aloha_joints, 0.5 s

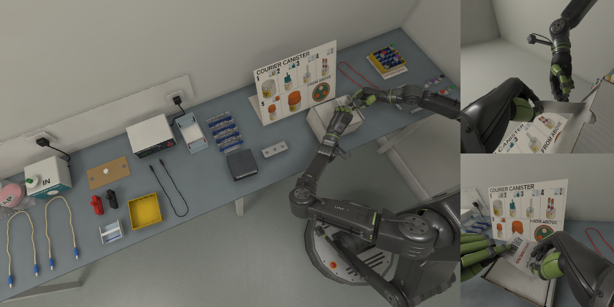R joints 52 37 -58 95 57 -43 63, 568 -44 157, -2 70 -71, 100 2 0, 10, tips 15 34 124, 24 60 125, 6 59 126, -10 40 66, -21 39 59. L joints 58 41 -92 94 -99 -36 140, 566 28 184, 79 -51 -33, -4 51 -86, 0, tips 15 -43 124, 17 -53 125, 7 -45 63, -11 -43 56, -22 -41 51. Torso joints 452. Base. Camera 174 678 1183, 36 -11 -93, -38 -92 -4
[1.017, 0.714, -1.603, 1.636, -1.727, -0.636, 2.436, 0.00, 0.015, -0.043, 0.124, 0.017, -0.053, 0.125, 0.007, -0.045, 0.063, -0.011, -0.043, 0.056, -0.022, -0.041, 0.051, 0.909, 0.641, -1.018, 1.654, 0.993, -0.751, 1.103, 0.10, 0.015, 0.034, 0.124, 0.024, 0.060, 0.125, 0.006, 0.059, 0.126, -0.010, 0.040, 0.066, -0.021, 0.039, 0.059, 0.452, 0.000, 0.000, 0.000]

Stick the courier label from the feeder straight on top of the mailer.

[1.018, 0.732, -1.637, 1.612, -1.764, -0.593, 2.412, 0.00, 0.017, -0.052, 0.121, 0.019, -0.042, 0.121, 0.007, -0.044, 0.063, -0.010, -0.043, 0.056, -0.021, -0.041, 0.051, 0.887, 0.617, -1.030, 1.627, 0.965, -0.737, 1.102, 0.11, 0.015, 0.034, 0.124, 0.024, 0.059, 0.125, 0.007, 0.059, 0.126, -0.010, 0.040, 0.066, -0.021, 0.039, 0.060, 0.452, 0.000, 0.000, 0.000]
